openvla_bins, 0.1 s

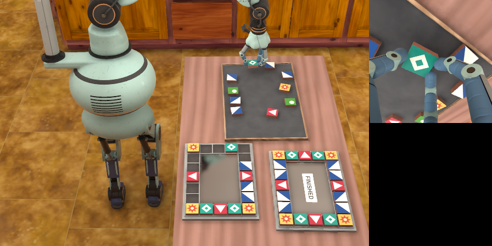R 297 -250 2104, 7 72 69, 100 -9 0, 32, tips 0 -44 146, 12 7 146, -12 7 145. Base. Camera 2104, -4 -72 -69

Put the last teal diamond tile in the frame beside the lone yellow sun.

120 136 115 128 118 121 32 128 128 128 128 128 128 128 128 128 128 128 128
